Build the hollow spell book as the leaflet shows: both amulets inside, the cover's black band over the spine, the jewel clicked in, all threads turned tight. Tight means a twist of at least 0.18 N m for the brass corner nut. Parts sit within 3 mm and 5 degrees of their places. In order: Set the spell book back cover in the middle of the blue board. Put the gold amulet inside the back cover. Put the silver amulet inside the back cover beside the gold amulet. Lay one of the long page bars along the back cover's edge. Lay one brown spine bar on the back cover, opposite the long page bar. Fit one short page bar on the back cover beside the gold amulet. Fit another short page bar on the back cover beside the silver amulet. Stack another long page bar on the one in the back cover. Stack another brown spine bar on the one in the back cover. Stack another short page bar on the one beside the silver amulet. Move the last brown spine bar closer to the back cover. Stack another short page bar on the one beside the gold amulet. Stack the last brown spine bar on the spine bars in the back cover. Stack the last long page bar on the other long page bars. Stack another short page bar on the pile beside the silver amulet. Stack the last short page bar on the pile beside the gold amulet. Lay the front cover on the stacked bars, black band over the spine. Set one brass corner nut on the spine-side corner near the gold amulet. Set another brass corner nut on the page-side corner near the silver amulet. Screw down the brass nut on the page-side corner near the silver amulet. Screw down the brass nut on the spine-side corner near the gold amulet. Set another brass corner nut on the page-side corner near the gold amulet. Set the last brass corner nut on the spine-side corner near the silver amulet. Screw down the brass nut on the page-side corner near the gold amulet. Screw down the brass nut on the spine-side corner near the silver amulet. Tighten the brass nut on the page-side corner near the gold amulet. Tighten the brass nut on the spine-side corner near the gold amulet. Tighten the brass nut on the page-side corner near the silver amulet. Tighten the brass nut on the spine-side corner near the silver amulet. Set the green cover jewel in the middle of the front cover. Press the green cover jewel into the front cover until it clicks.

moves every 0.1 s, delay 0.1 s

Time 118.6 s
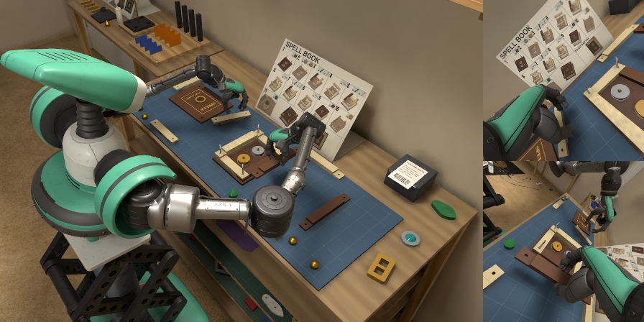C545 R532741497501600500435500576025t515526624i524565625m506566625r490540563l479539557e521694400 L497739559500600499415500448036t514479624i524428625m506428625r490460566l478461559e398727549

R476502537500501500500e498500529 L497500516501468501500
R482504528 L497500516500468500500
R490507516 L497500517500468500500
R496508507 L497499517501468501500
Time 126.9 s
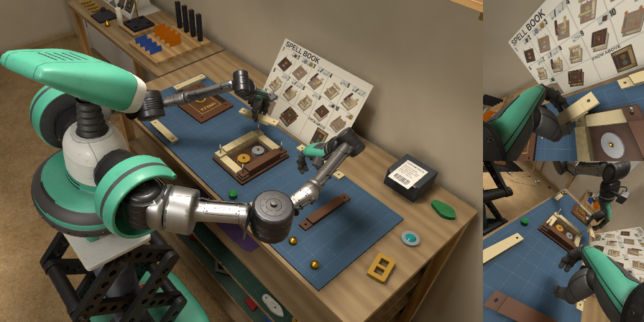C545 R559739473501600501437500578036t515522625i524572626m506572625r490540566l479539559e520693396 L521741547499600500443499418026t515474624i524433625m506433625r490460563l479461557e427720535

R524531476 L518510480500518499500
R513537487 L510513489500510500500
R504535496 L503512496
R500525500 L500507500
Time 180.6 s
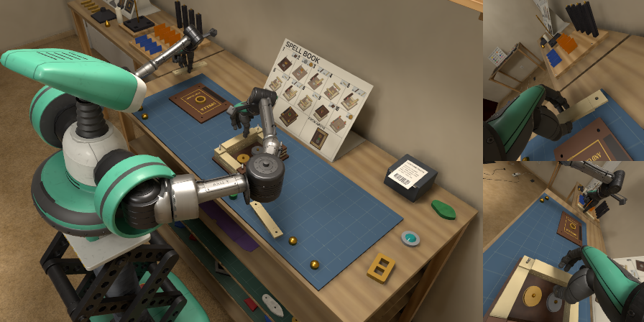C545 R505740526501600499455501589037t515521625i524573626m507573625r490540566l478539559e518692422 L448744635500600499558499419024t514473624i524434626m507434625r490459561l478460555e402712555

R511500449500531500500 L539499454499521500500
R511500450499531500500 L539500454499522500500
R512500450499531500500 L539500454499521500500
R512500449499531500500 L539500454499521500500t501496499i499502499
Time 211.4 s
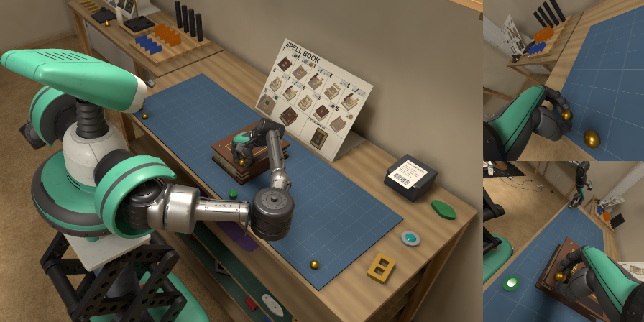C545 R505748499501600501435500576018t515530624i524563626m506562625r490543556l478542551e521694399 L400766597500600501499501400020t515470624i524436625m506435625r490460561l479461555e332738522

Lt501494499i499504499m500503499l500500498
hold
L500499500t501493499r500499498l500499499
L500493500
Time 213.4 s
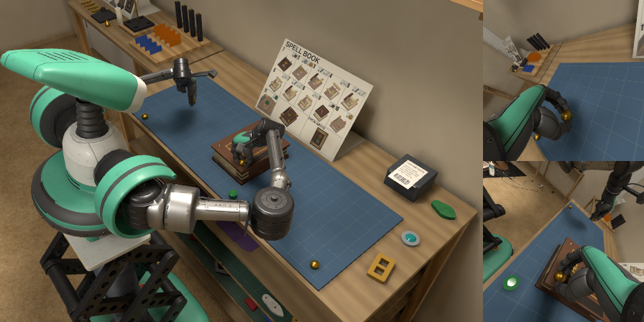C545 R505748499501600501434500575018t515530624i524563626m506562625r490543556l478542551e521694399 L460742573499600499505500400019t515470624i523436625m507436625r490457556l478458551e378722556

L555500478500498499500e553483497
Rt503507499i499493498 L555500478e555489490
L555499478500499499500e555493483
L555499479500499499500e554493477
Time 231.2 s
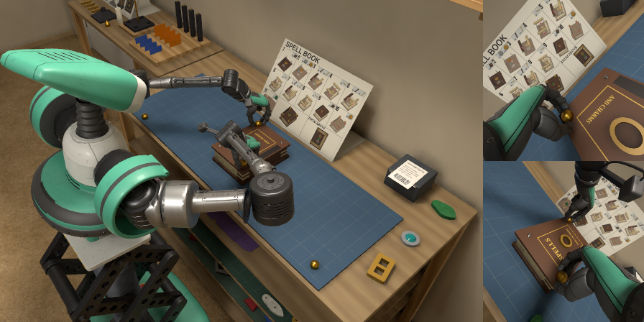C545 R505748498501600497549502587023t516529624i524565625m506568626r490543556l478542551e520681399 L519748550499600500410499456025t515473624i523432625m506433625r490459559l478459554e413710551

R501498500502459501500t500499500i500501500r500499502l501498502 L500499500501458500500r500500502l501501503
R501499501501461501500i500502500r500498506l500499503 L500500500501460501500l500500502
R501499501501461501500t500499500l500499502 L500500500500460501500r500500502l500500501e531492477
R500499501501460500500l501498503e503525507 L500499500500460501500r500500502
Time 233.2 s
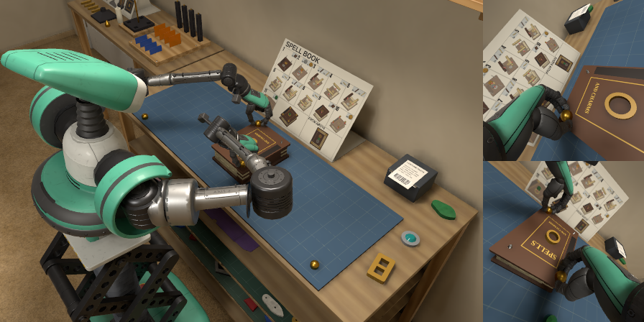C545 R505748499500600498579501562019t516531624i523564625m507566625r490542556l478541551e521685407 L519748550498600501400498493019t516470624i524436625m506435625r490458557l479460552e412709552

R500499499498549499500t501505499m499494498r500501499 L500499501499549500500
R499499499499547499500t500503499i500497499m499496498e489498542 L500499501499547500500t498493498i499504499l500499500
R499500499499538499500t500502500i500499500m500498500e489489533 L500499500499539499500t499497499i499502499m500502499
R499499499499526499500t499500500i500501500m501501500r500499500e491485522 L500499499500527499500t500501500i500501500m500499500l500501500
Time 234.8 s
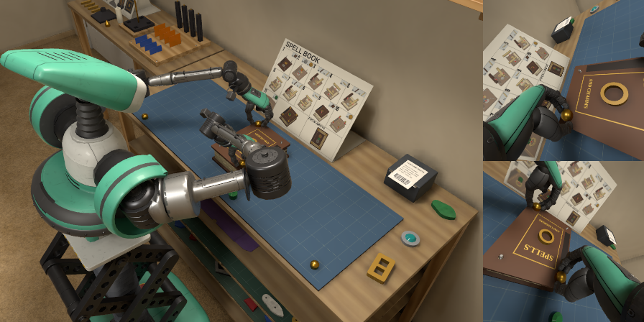C545 R505748499501600497585501553023t517529624i524566626m507567625r490542556l478542551e519677414 L519748550498600502400498504025t515473624i524433625m506434625r490458559l478460553e412709551

R500499499501450500500r500500501e501503457 L501499500500449499500
R500500499501451501500 L501499500501451500500
R500500500501454501500 L500499500501454500500m500499500r500500502l501500502
R501500500501459501500 L500499500500458500500i500499500l501501504
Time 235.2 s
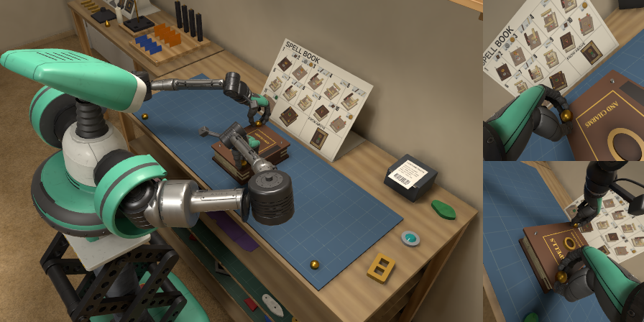C545 R505748498503600497527502596023t517529624i524566626m507568625r490542557l478542551e520678397 L519748550499600501422499437024t515473624i524434625m506434625r490459559l478460554e415710549

R501499500501462501500t499499500r500499502l500499501 L500499500500461500500
R501499501501463501500 L500500500500462501500r500500502l501500503e529491479
R500499501501462501500l500500501e503520504 L500500500500461501500r500500502
R500499500501463501500t499499501i500497500m500497500r500499508l501498508 L500499500501462501500t500498500i500502500m500502500r500501504l500500502
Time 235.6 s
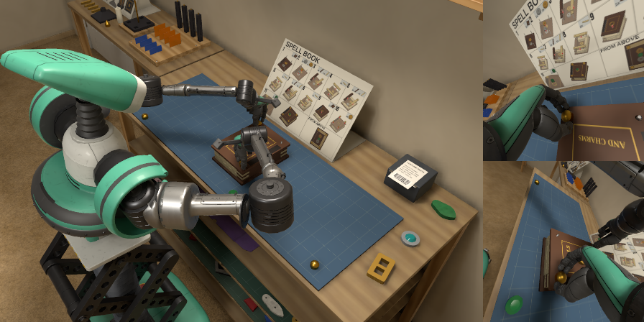C545 R505748498503600500471501596025t516527624i524566626m507568625r490541558l478541552e519680394 L519748550499600500470499405026t515474624i524433625m506433625r490459562l479461558e426709541

R500500500501469500500t499502500i500498500m500498500 L500500499501470501500t500500501i500504500m500504500
R500500500500479500500t500507499i499496499m500496499r500500504l501499504 L499499500500480501500t500500501i500504500
R499500500500496500500t500512497i499495498m500495498r500500497l500501498 L498500500500496500500t500496499i499500500m500499500
R499500501500512500500t500512497r500500497l501500497 L499499500500512500500t501488497i499503499m500503499r500500498l501500498
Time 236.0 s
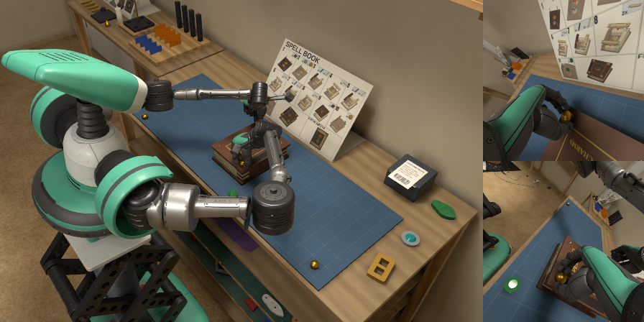C545 R505748498503600501438501578021t516529624i523563625m507565625r490540565l479539558e521687398 L519748550498600499507500400023t515474625i524436625m506436625r490460566l478461559e436706531

R499499501500526500500i500496499m499495498r500500497l501501498 L499500500500526500500t501485496i499505498m500505498r500500497
R500499500499535499500r500500497l501501498 L499500501500535501500t501488497l501499497e473503528
R500499500500539499500t502510497i499496499l500500498 L499499500499539500500r500500497
R499499500500539500500t502509498i499495499r500500497l500500498e499494494 L499499500499540500500t500489497i499505499r500500497l501499498
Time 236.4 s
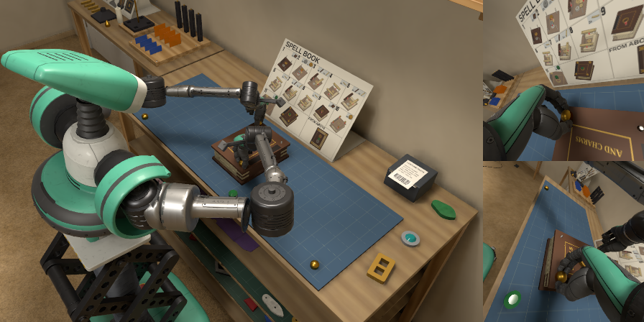C545 R505748498504600499474502596019t515530624i524563625m506565625r491540561l479540555e520684394 L519749550498600501467500405019t516470624i524436625m507436625r490460563l479460557e429708539

R499499500500539500500r500500497l500500498 L500499500499540500500t499489497l500500498
R500499500500542500500 L500499500500542500500r500500497l500500498e473500518
R500498500500545500500 L500499500499545500500
R500499500500548499500r499501499l500501499 L499499500499548500500r500499497l500499498
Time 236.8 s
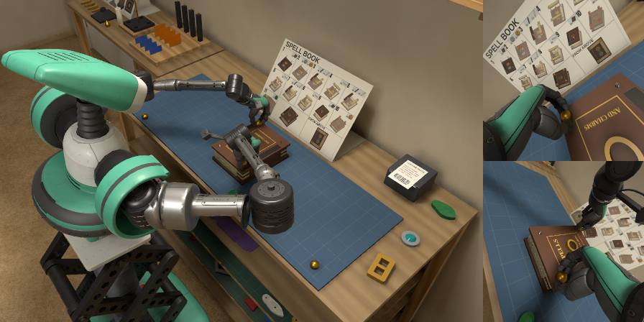C545 R505748498502600498525501597018t515531624i524563625m506565625r491540558l479540553e520682394 L519749550498600501425499434019t516470624i523436625m507436624r490460560l479460555e417709548

R500500500499551499500 L499500500499550499500
R500499501499552500500e498499548 L500499501499551499500
R500499501499551500500r500501499l500501499 L500499501499551500500t499490497r500499498l500499498
R500499500499550499500 L500499501499550500500
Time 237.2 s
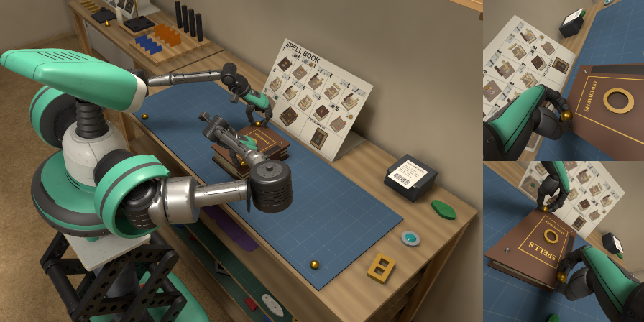C545 R505748499500600498588501548018t515530624i524563625m506565625r490541557l479541552e520682409 L519748550499600502401498510019t516470624i523436625m507436625r490459557l478459553e412709551

R500499499499549499500e490506545 L501499501499549499500
R499499499499545500500t501506498i499497499m500496499e489498538 L500499500499545499500t499493498i500503499m500503499
R499499499499534500500t500501500i500499500m500499500e490491527 L500499500499534500500t500498500i500501500m500501500r500500501l500500501
R500498499499519500500t499499500i500501500m500501500e493489515 L500499500499519500500t500501500i500499500m500499500
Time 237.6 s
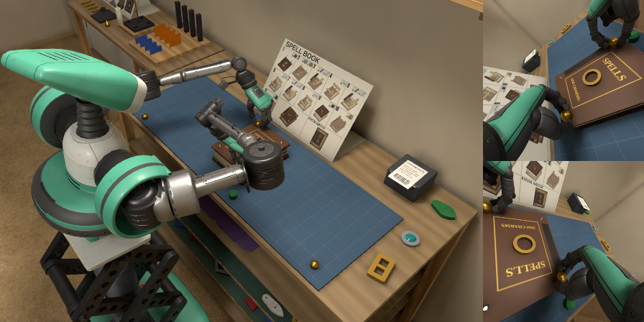C545 R505748499499600499598501483019t516530624i524563625m506565625r490542556l478542551e517683427 L519748550501600501428499570019t516470624i524436625m507436625r490458556l478458551e423707545

R500499499499501500500t499499500i500501500m500502500 L500499499500501500500t499502500m500499500
R499499499500484500500t500499500i500502500m500503500 L499499499500485500500i500499500m500498500
R499499499500468500500t500499500m500502500e507492477 L499499500500468500500
R499500500500457500500m500500499 L500499500501457500500
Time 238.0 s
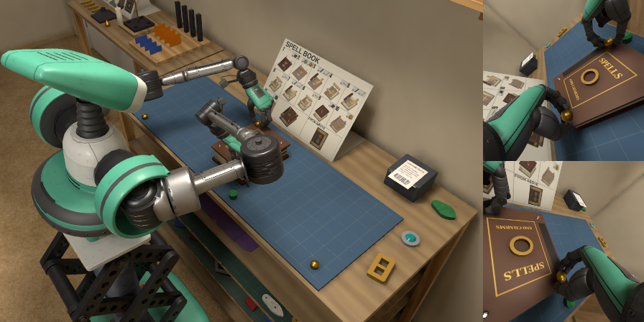C545 R505748499499600498599501483023t515528624i524565625m506567625r490542556l478542551e516680429 L519748550500600501428499570023t516472624i524434625m507435625r490458557l478458552e425705543

R500500500500452500500m500499500 L500500498500453499500
R500499499500451501500i500501500r500500501l500499501 L500500498500451499500i499501499e478508510
R500499499501449501500t500499500r500498503l501498502 L500500498500450499500
R500500499501448501500l501498503 L501498499500449499500t500501500
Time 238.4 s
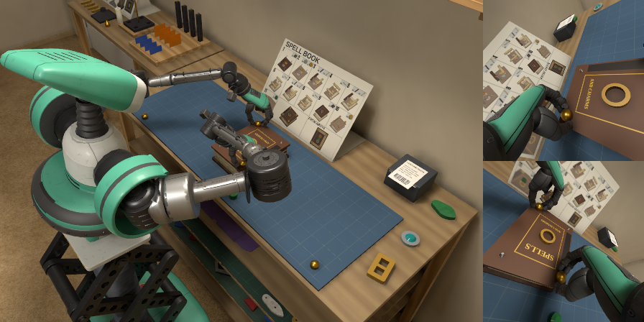C545 R505748499501600497583501556024t515527624i524566625m506567625r490542557l478541552e519678413 L519749550499600502400499501023t516472624i523434625m507434625r490458557l478458552e412710551

R500500499501450501500r500499505l500499502 L500499499500449500500
R500499500501452501500l500500502 L501499500500451500500
R500500500501455501500l500500502e498499480 L501500500501454500500
R501500500501459501500r500500502 L500500500501458501500
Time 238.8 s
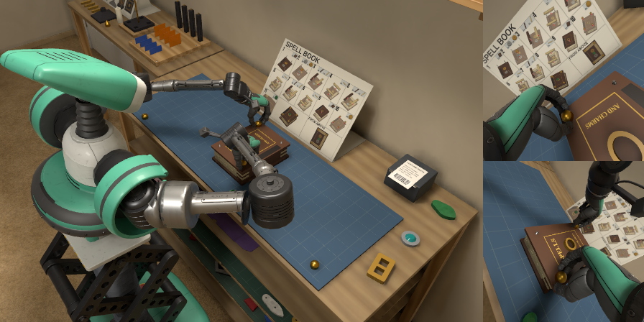C545 R505748498503600497524502597025t515527624i524567625m506567625r490540562l478540555e520680396 L519748550499600500425500434025t515473624i523434625m507434625r490458557l478458552e415711549

R501499500501461501500m500501500r500500502l500500502 L500499499500460501500e529494480
R501500500501462501500r500500502 L500499500500461500500
R500499501501461501500i500501500r500500502l500500502e503525505 L500499500501461501500e531490474
R500499501501464501500t500504500i500496500m501495500r500500502l501499503 L500499500500464501500t499500500i501502501m500504500r500501509l501503508
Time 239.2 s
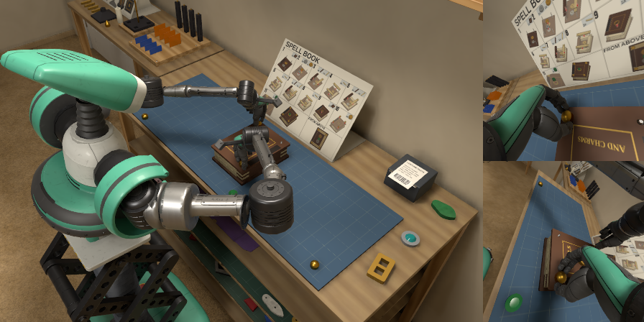C545 R505748498503600499467502595026t515527624i524567625m506568625r490540564l478540557e520681394 L519749550499600500473500404025t515474624i523434625m507434625r490458557l478458552e426710541

R500500500501472501500t500504499i499497499m500498499 L500499499500472501500
R500500500501481500500t500509498i499496499m500497499r500501498l501500499 L499499499500481501500i500503500r500501507
Rt500511497i499496499m500497498r500500497 Lt501495499i500501499l500500501
Rr500500497l501500497 L499500499500497500500t501490498i499502499m499502499r500500498l501499498
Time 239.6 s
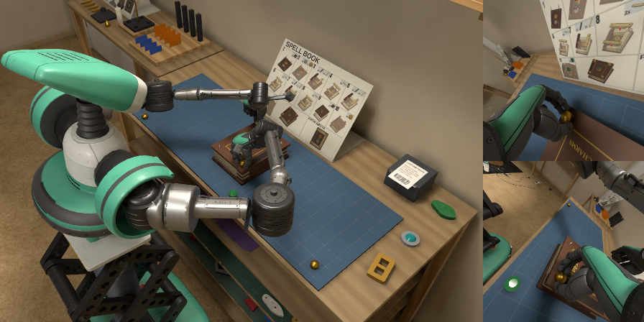C545 R505748498502600501436500576021t516529624i523564625m506565625r490540565l479539558e521689398 L519748550498600499510500400023t515474624i524436625m507436625r490460566l478461560e436706531

R499499501500500500500t500511497i500496499m500497499r500500497l500500498 Lt501492499r500500497
Rm500496499r500500497l500500498 Lm500503499r500500497l501500497
Rr500500497l500500498 Li500503500r500500497l500500498
Ri499496499r500500497l501501498 Lt500493498i500504499m500504498r500500497l500500498
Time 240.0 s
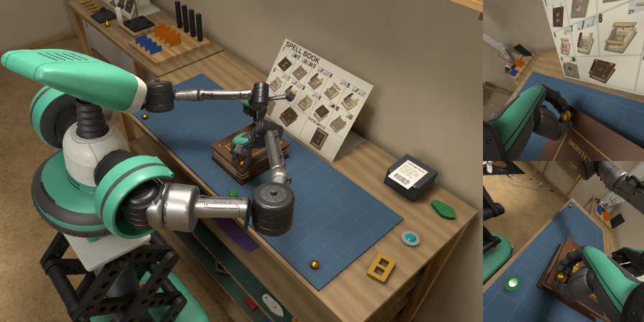C545 R505748498502600501435500576019t516530624i524563625m506564625r490540561l479539555e521689398 L519749550498600500511500401020t515471624i523436625m506436625r490460563l479461557e437706530

R500499500500503499500t499510498l500501498 L499500500500503500500t500492498m500505498r500500497l500500498
R500499500500509499500r500501497l500501498 L500500500500510500500i499505499r500500497l501499498
R500500500499519500500 L500500501500519500500l500499498
R500500500499530500500 L500500501500530500500r500499497l500499498
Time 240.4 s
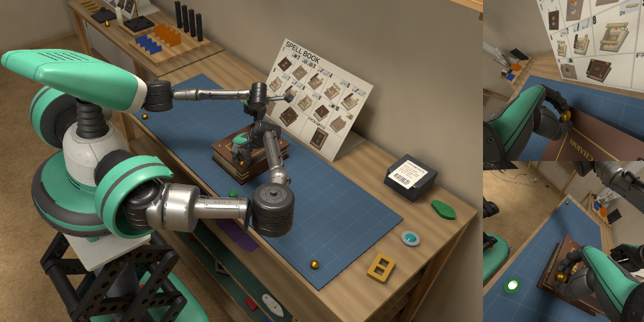C545 R505748498503600501443501582019t515530624i524563625m506565625r491541558l479540553e521689397 L519749550498600500501500400019t515471624i523436625m506437625r490460559l479460554e435707532

R500500500500537499500r499501499l500501499 L499499500500537500500t500491498l500500498e472505529
R500500500500539499500 L499500500500540500500t500489497m500505498l500499498
R500500500500540500500e499499498 L500500500500540500500i500505498r499499499
R500500500499541500500t502509498m499495498r500502499e501513503 L500500500499541500500
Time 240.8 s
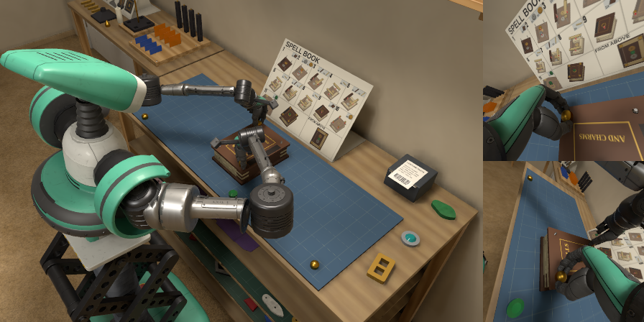C545 R505748498503600499492502600019t514531624i524563625m507565625r490541557l478541552e520684393 L519749550498600501449500414019t515470624i523436625m507437625r490459557l478459552e424709543

R501500500499545500500 L500499500499544500500r499498499
R501500500500549499500 L500499500499548500500m499506498
R501500500500551499500 L499500500500551500500
R500500500500552499500e501501542 L500499501500552500500
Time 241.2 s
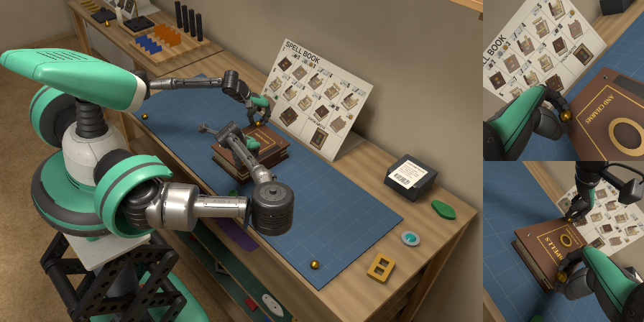C545 R505748498502600497557501582018t515531624i524564625m506565625r490543556l478542551e520688397 L519749550498600502407499464018t516470624i524437625m506437625r490457556l478458551e413710550

R500499500499552500500 L500499501499551500500
R501499500499551499500e494497549 L500499501499550500500
R501499500499549499500 L500499501499549499500
R500499499499547499500t501508498e489490542 L500499501499548500500t498491498
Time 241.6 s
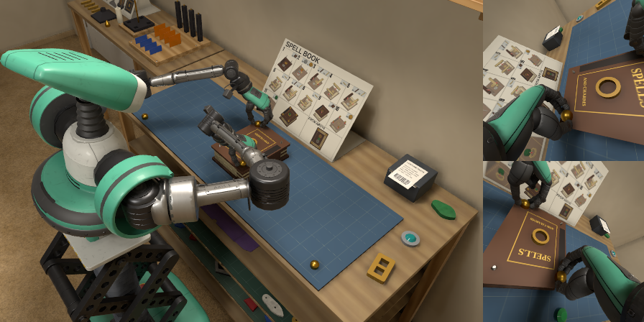C545 R505748499499600497598501521019t515531624i524564625m506565625r490543556l478542551e520688416 L519748550500600503407499537018t516470624i524437625m506437625r490457556l478458551e414710550

R499500499499539500500t500503499i500498499m500498499e489483534 L500500500499539500500t499496499i499502499m500502499
R500499499499527499500t500499500i500499500m500500499 L500499499499527500500t500501500i499500500m500499500
R499499499499509500500t500499500i500501500m500501500e496496509 L500499499500510500500t500501500i500499500
R499499499500492500500t500498500i500502500m500502500 L500499499500493500500t500502500i500499500m500498500
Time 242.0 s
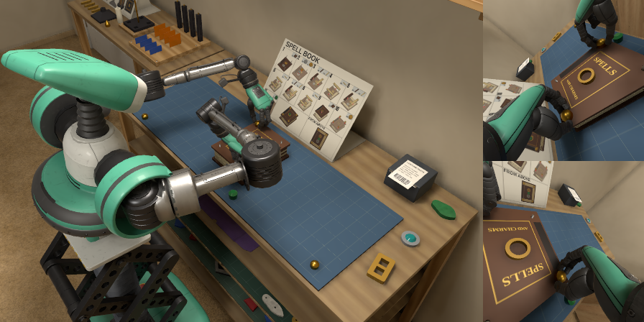C545 R505748499498600497596501473021t515530624i524565625m506566624r490543556l478542551e516684430 L519749550502600502436500577021t516471624i524435625m506436625r490457556l478458551e427705542

R500499499500475500500t500498500m500502500 L499499500500475500500
R500500499500461501500i499501500e509491470 L499500500500460500500i500499500e463513524
R499500500501453501500m500500501 L499499499500452500500
R499499499501450501500m500499500 L500499498500451499500e474509513
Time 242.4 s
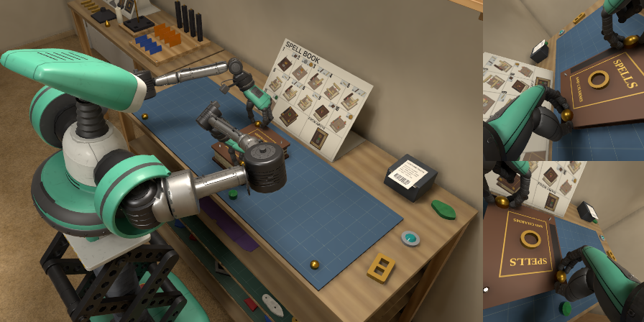C545 R505748498499600496599502515025t515528624i524567625m506568625r490543556l478542551e518682424 L519749551500600503410499543024t516472624i524433625m506434625r490457556l478458551e418708548

R500499499501449500500e506498454 L501500498499450499500
R500500499501449501500 L501499499499449499500
R500500500501449501500t500499500r500499502l500499501e501501456 L501499500500448499500t499501500m500499500r500502504l500501501
R500499500501449501500 L501499500500449500500r500501504l501502505
